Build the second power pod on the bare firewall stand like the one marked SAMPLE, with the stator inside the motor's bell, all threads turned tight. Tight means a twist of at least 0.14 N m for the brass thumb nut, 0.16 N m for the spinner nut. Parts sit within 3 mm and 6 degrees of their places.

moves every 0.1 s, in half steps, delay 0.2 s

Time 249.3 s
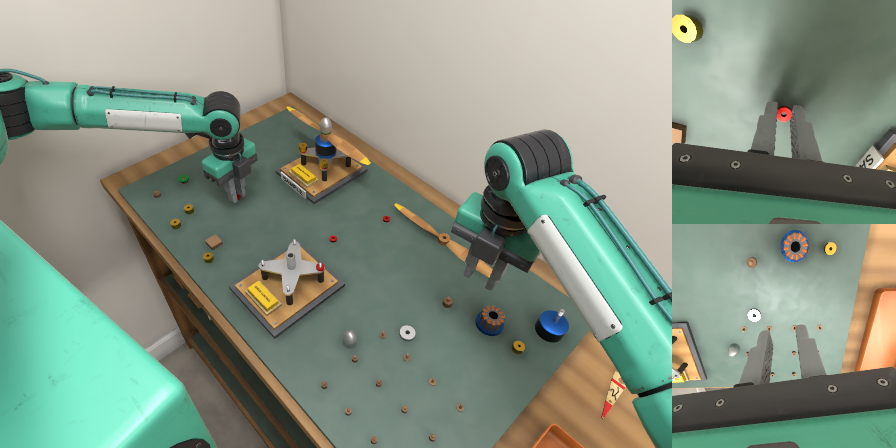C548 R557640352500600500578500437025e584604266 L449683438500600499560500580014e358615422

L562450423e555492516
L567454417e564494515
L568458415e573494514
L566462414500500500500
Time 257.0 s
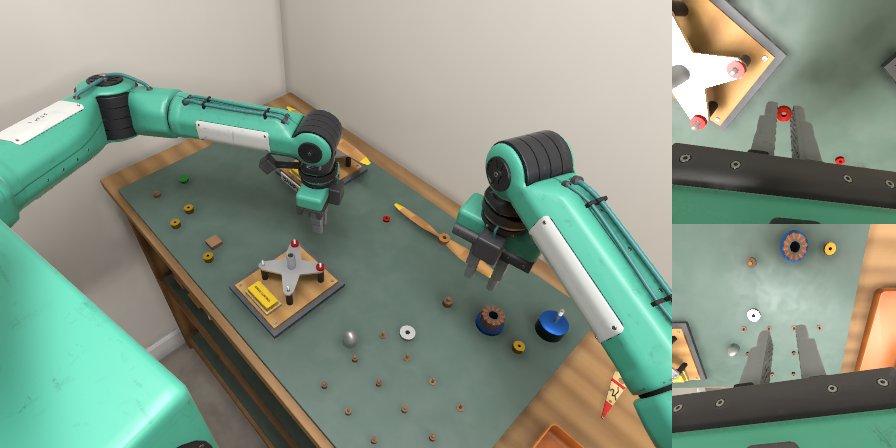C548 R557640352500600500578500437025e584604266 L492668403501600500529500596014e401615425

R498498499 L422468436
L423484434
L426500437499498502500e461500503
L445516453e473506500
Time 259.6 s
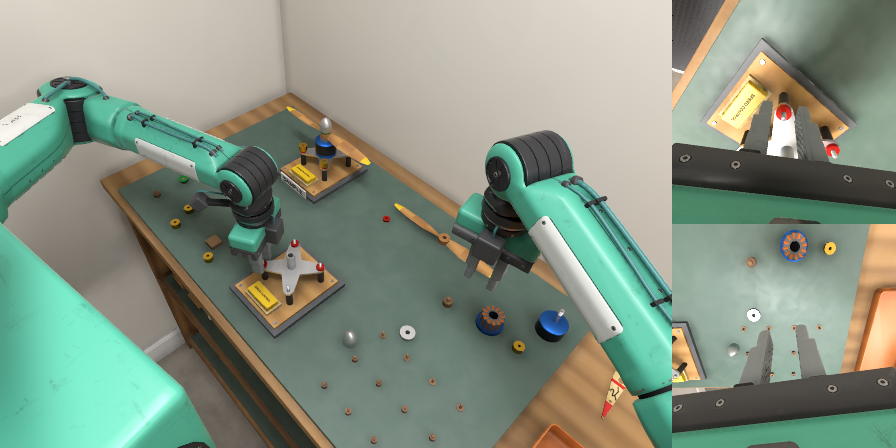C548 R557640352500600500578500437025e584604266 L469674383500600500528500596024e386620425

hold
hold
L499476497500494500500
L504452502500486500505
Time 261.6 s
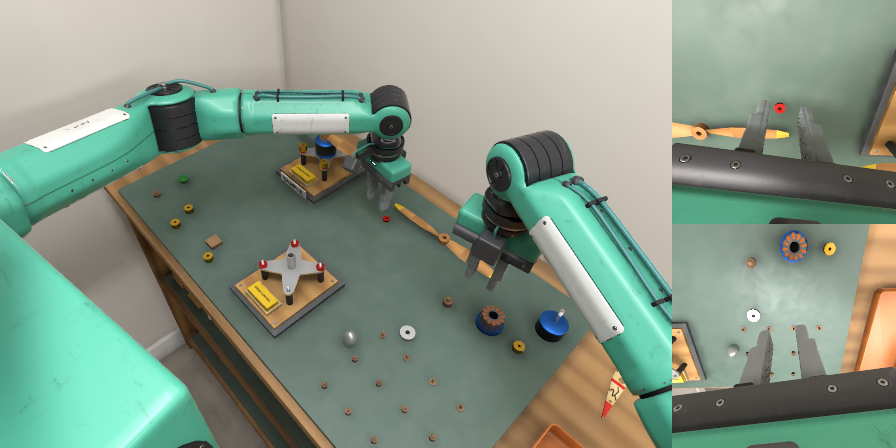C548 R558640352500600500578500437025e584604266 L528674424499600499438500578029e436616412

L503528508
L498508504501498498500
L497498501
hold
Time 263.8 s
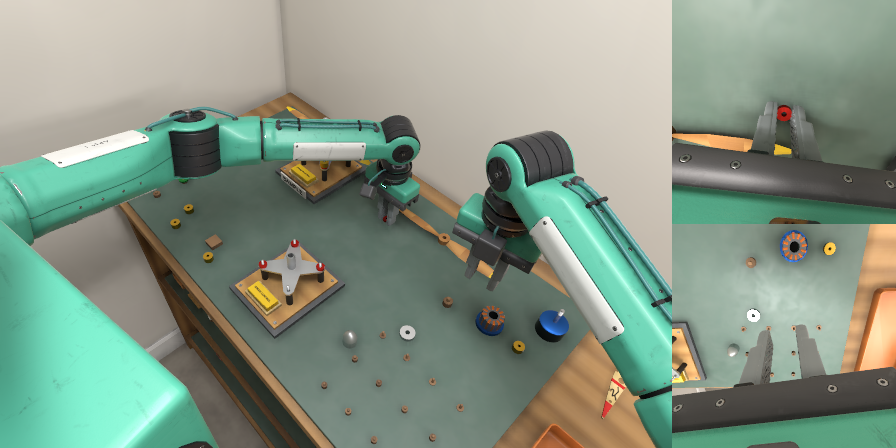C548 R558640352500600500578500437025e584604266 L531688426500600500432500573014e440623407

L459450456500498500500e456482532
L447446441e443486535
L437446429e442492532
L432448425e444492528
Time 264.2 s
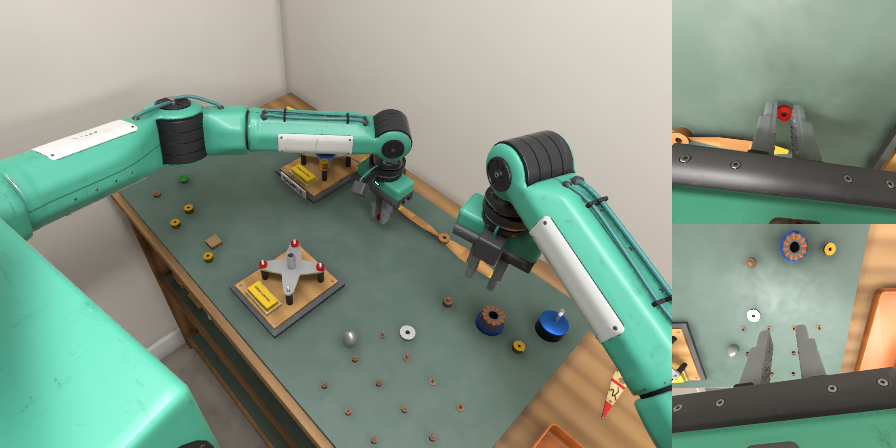C548 R557640352500600500578500437025e584604266 L524678418501600501431500573014e431619414

L429452421497498501500e448494524
L429454421e455494520
L430458419
L428460418499498502500
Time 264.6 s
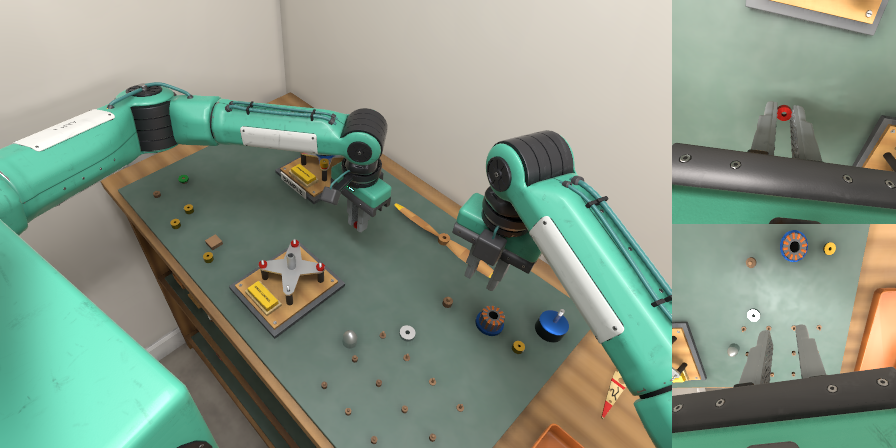C548 R558640352500600500578500437025e584604265 L510669402501600500431500572014e419618419

L427464418
L425470417
L425478417e474500507
L428492416499498502500
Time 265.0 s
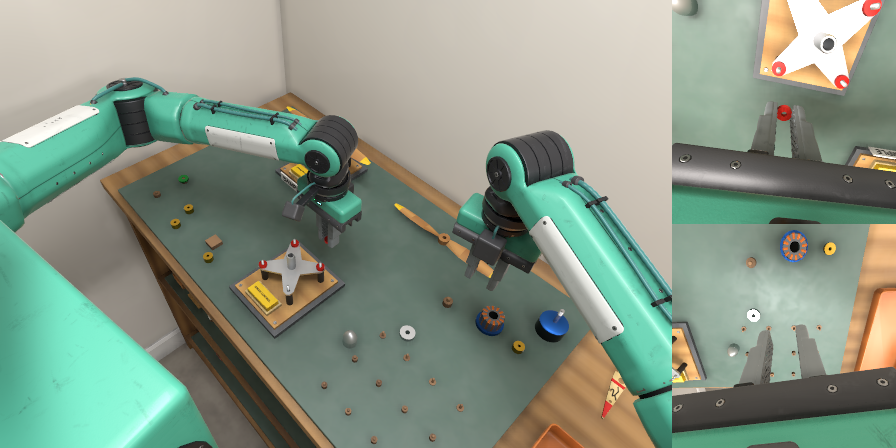C548 R558640352500600500578500437025e584604266 L496661386500600500430500572014e411618422

L431508422
L452522443
L473530469
L490522488
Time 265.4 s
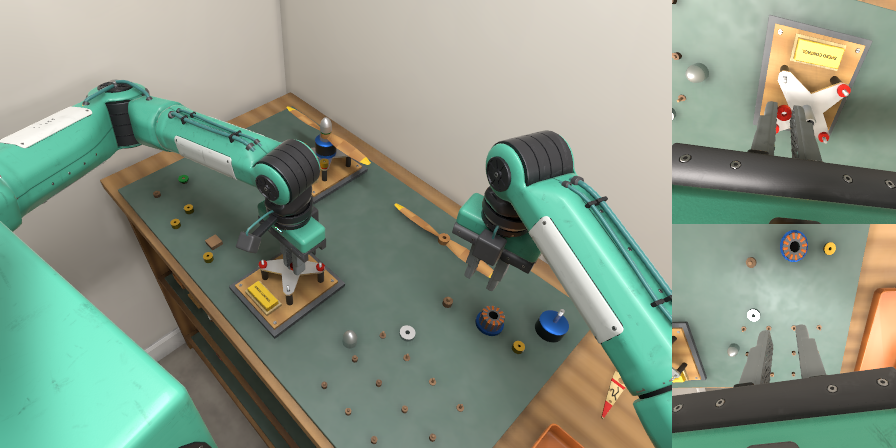C548 R557640352500600500578500437025e584604266 L483662371500600500430500571014e408620422

hold
hold
L496498498
L496500500
L497508501
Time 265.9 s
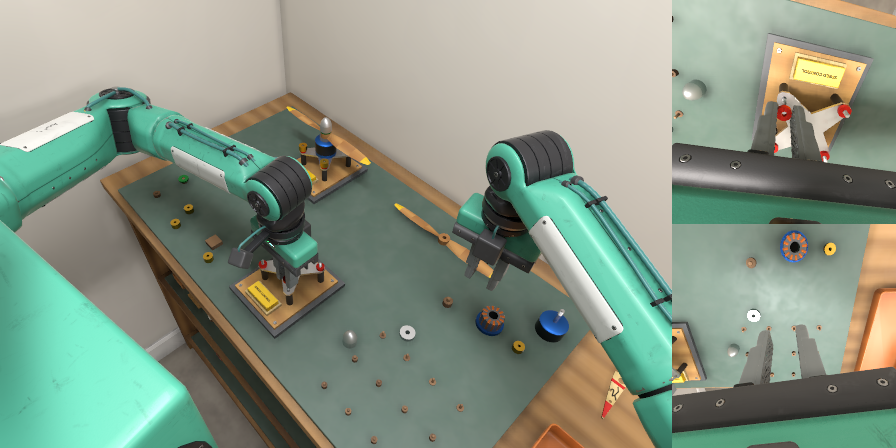C548 R558640352500600500578500437025e584604266 L482666369500600500429500571014e407622422

L498518499
L498522499
L498518499
L496514498
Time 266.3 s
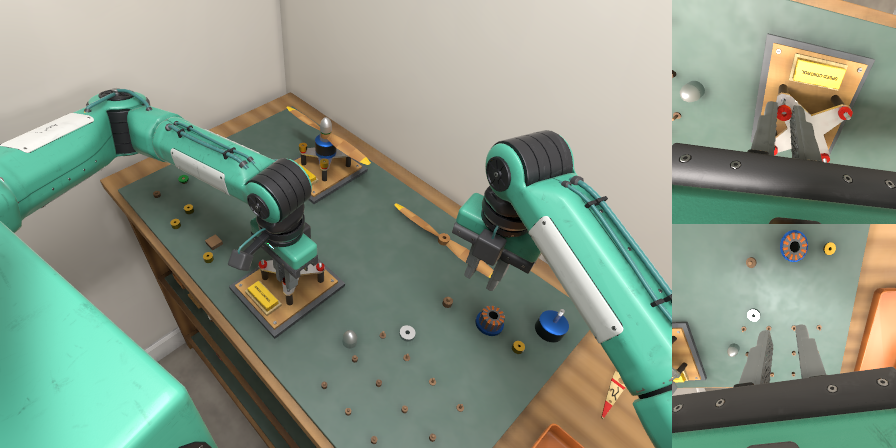C548 R558640352500600500578500437025e584604266 L482668369499600500429500571014e407624421

L496512498
hold
hold
hold
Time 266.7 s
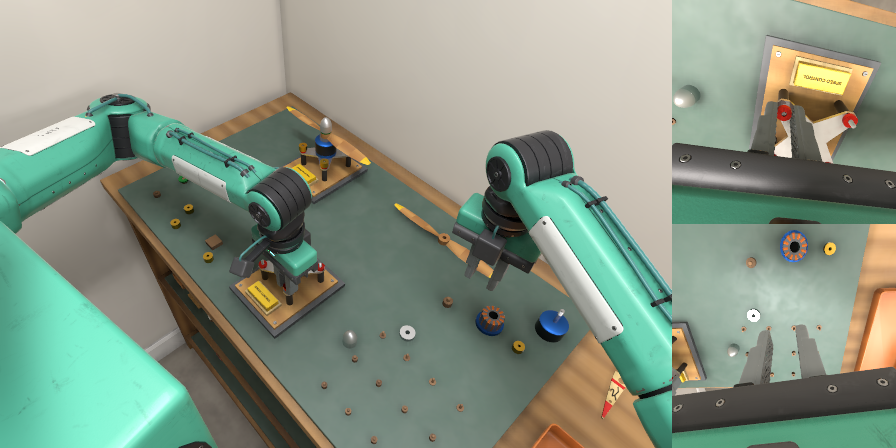C548 R558640352500600500578500437025e584604266 L482671369500600500430500571014e406625421

L498504499
L498510499
L498512499
L498508499501500498510
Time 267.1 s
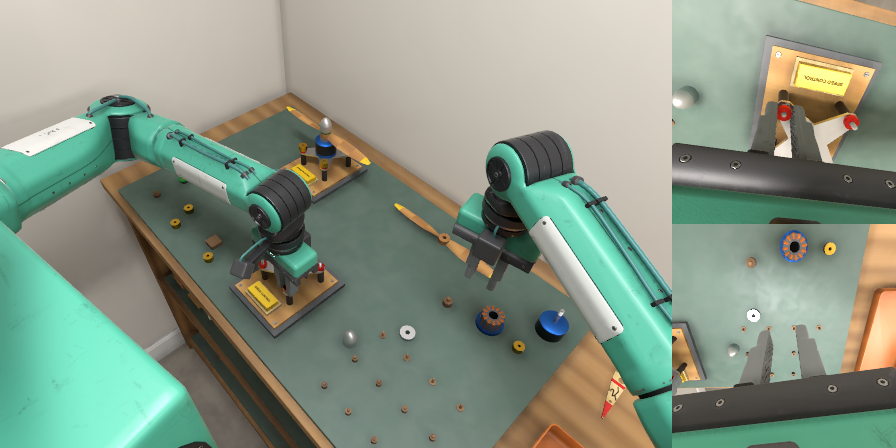C548 R558640352500600500578500437025e584604266 L482672369500600500429500571014e406626421

hold
hold
hold
hold
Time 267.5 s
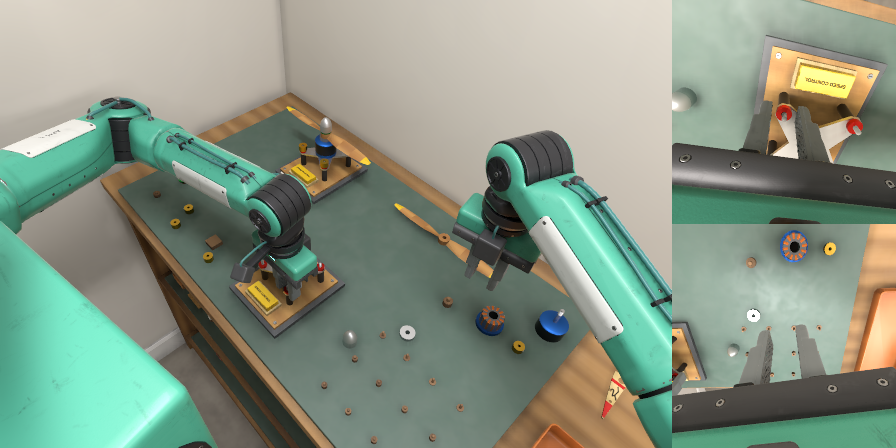C548 R558640352500600500578500437025e584604266 L482674369500600500430500571024e406626421

hold
L498478499
L495456502498498499500
L482434509498492499500
L465430521500484500508e470460516
L443442535500476500500
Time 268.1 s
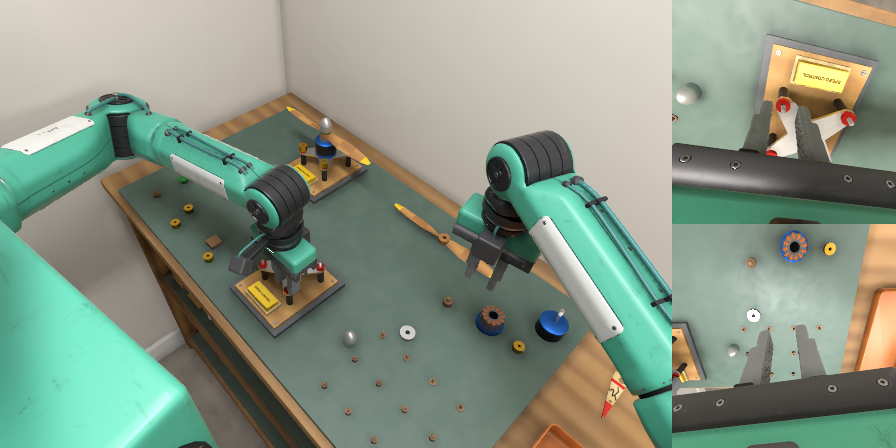C548 R558640352500600500578500437025e584604266 L481666370501600500428501569024e405623422

L424464546500468500500
L414490554499460502500
L413506555499458502500
L414520554500458500500
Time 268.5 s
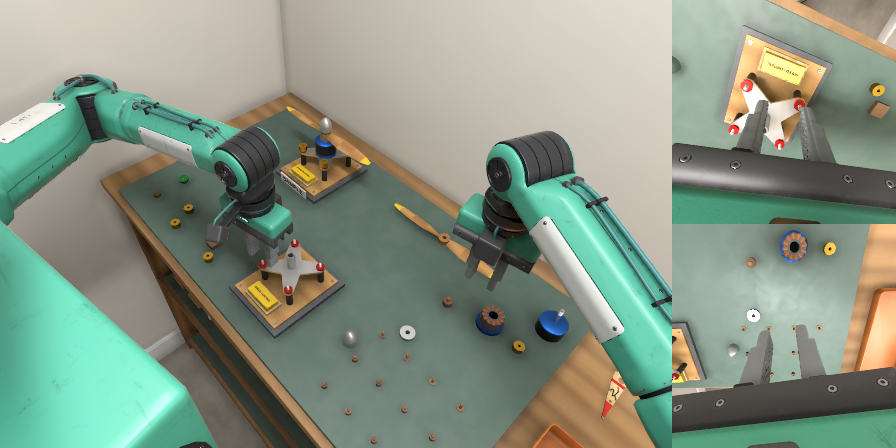C548 R557640352500600500578500437025e584604266 L467658379501600500414501552032e388618425

L419530552500456500500
L421540548500456500500
L426550546502458501500
L434560539502462501500e414500476
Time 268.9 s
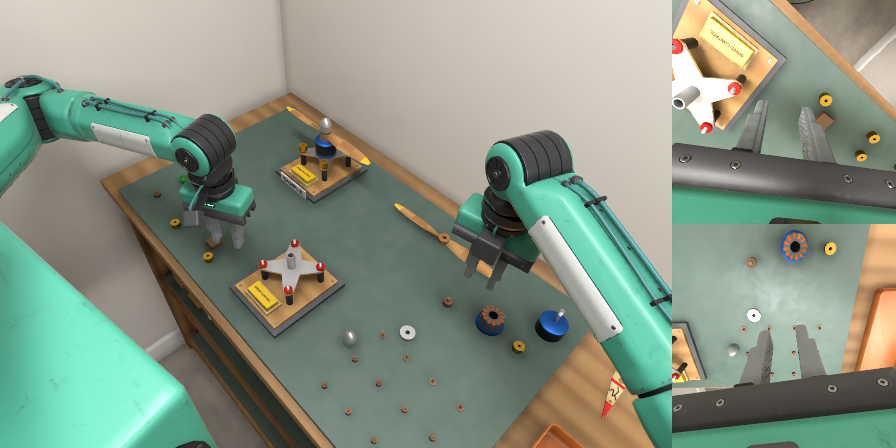C548 R557640352500600500578500437025e584604266 L450664390501600499403501523032e364619423

L447568532499466502500
L465560521500474500500
L484544510500484500500
L495522502502492501500
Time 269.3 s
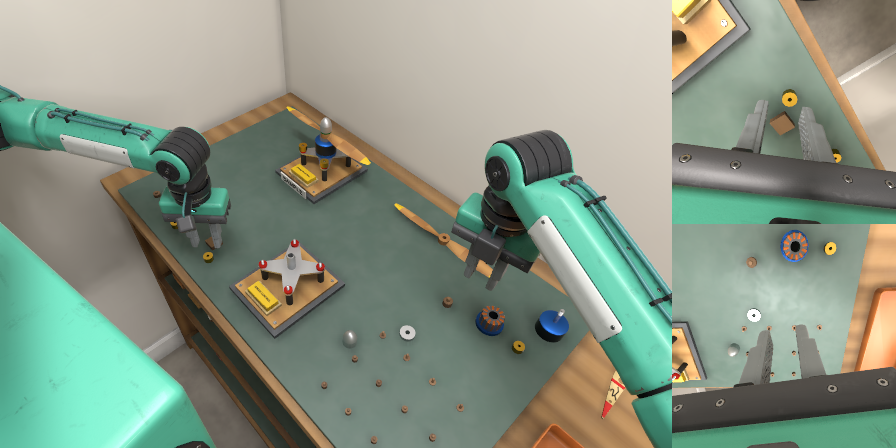C548 R557640352500600500578500437025e584604266 L439677397500600499400500499032e349620418

hold
hold
hold
hold
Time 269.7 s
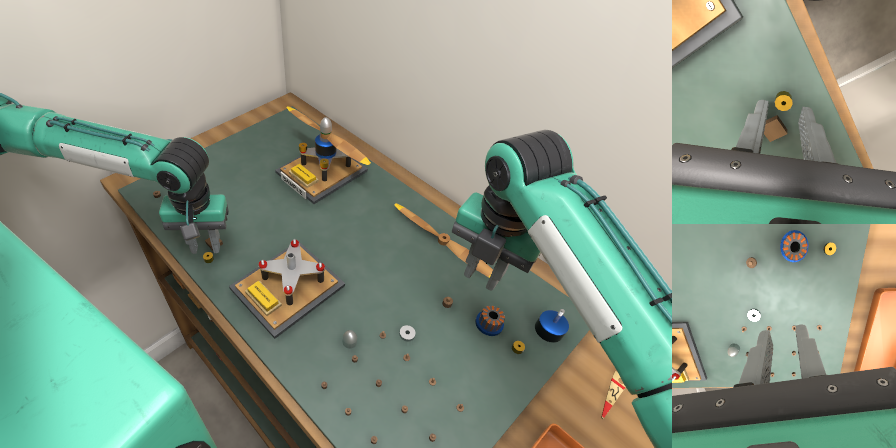C548 R557640352500600500578500437025e584604266 L439680397500600500400500495032e348621417

hold
L501512498
L499526497
L497534496
L496530498
L498522499
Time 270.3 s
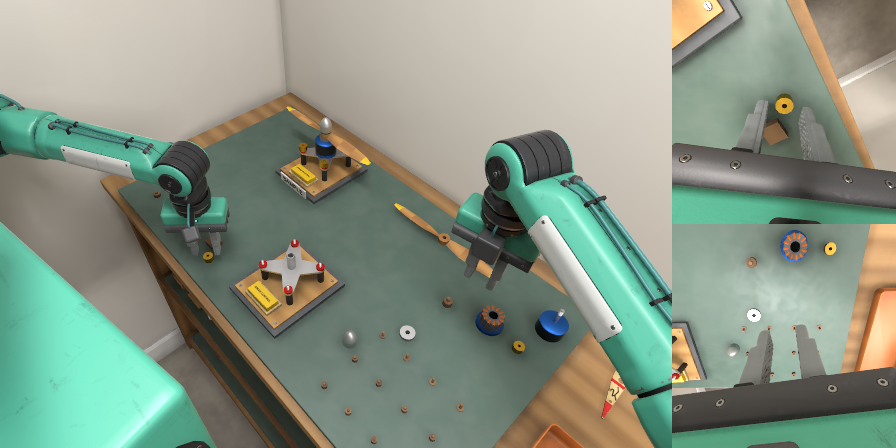C548 R557640352500600500578500437025e584604266 L439684397500600500400500495032e348623417

L499512497
L499504497
hold
hold
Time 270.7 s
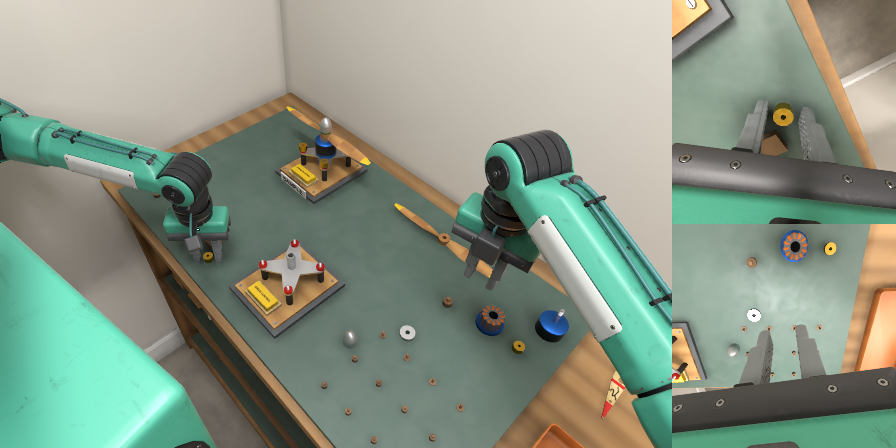C548 R557640352500600500578500437025e584604266 L438688397500600500400500495032e348624416

L499500497500500500467
hold
L498500499
hold
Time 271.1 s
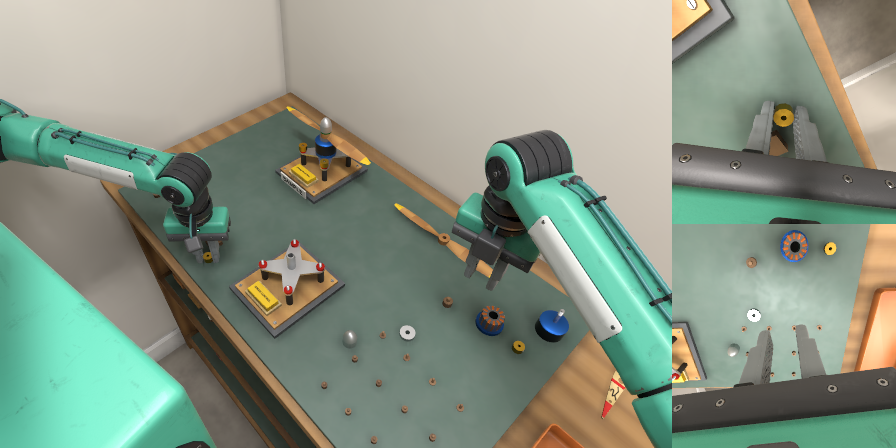C548 R557640352500600500578500437025e584604266 L439688397500600500400500495019e348624416

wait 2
L501490498500492500500
L504476495500484500500
L519460489500476500500
L536448482500470500500
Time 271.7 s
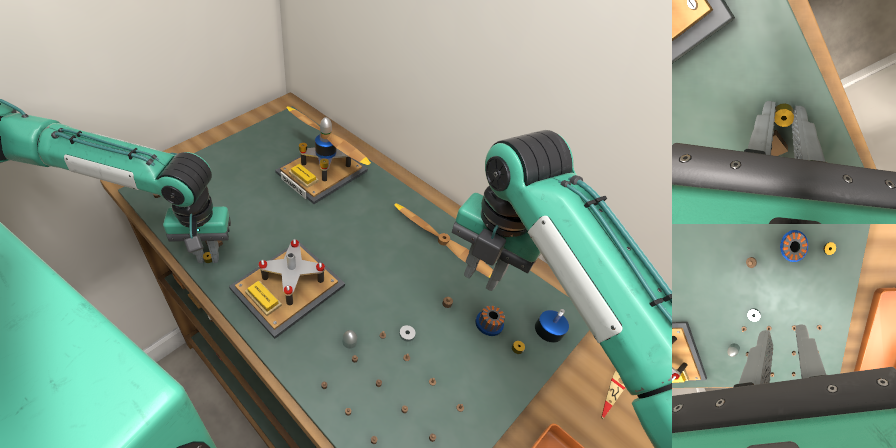C548 R557640352500600500578500437025e584604266 L439687397500600500400500492018e349624417

L551444474500464500500
L563442471500462500500e580502523
L569446467500460500500e591502522
L572448466500460500500
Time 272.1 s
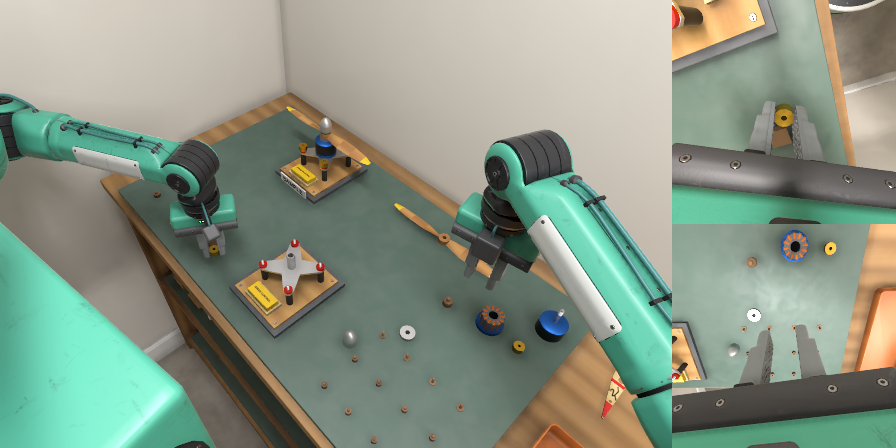C548 R557640352500600500578500437025e584604266 L447677393500600500405500469018e361625420

L574454463500464500500
L571462463501468498500
L556480472501476498500
L536496482500484500500
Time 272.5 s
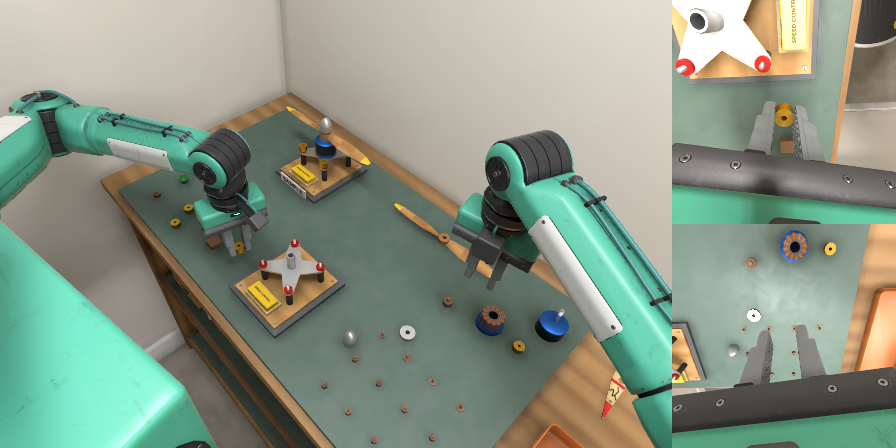C548 R557640352500600500578500437025e584604266 L462667386500600500416500445018e381626423

L516502490
hold
hold
hold
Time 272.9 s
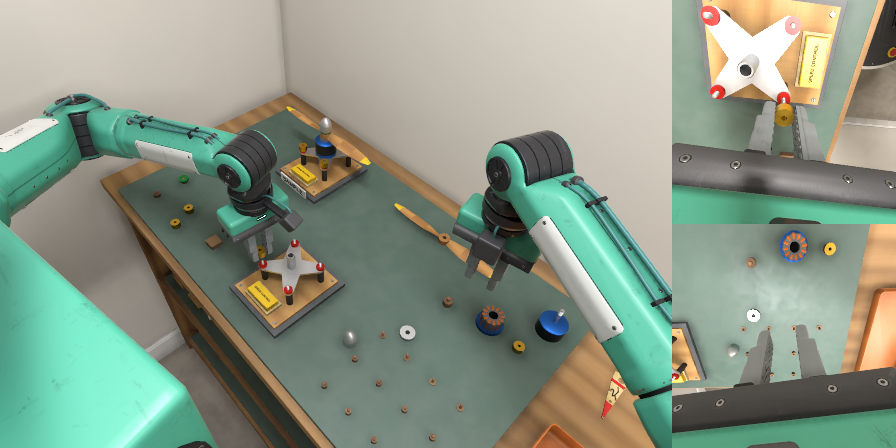C548 R557640352500600500578500437025e584604266 L469666383500600500422500437018e387627423

L498508499
L498518499
L498522499
L498518499
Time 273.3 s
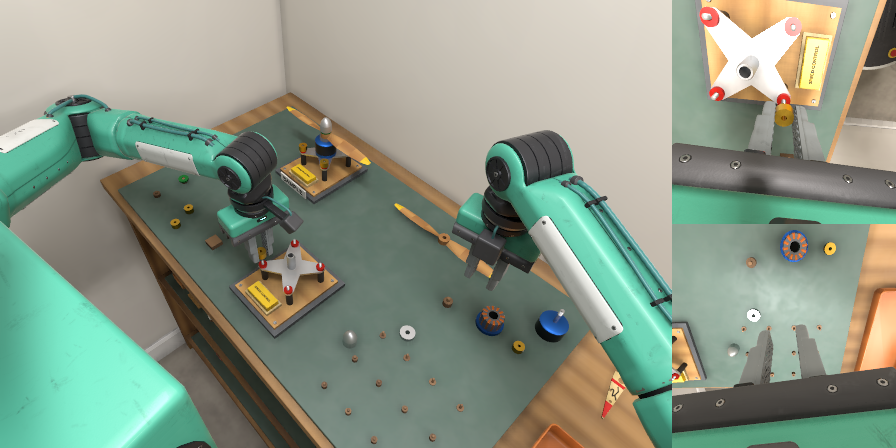C548 R557640352500600500578500437025e584604266 L469668383500600500422500437018e387628423

L498514499
L498510499
L498508499
L498508499
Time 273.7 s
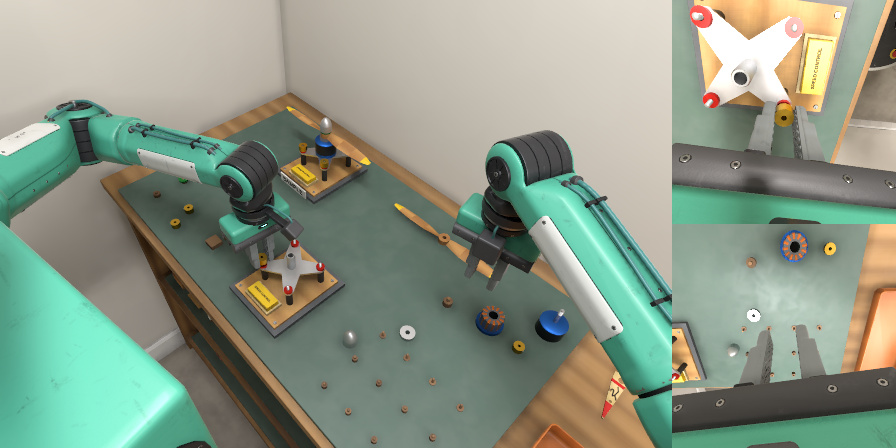C548 R557640352500600500578500437025e584604266 L469671383500600500422500437018e386630422

hold
hold
L498502499500544500500e499486506
L498502499501592498500
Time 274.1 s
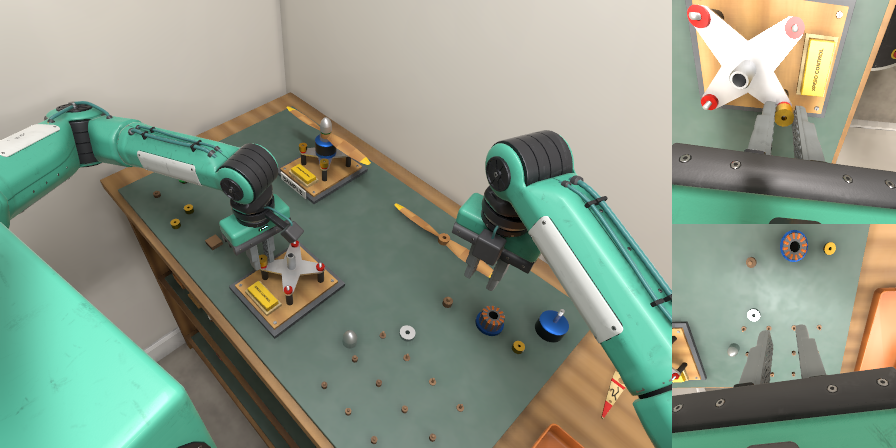C548 R557640352500600500578500437025e584604266 L469672383500600500422500437018e386630422

L498502499500614500500
L498502499500616500500
L498502499500616500500
L498502499500618500500e501476507
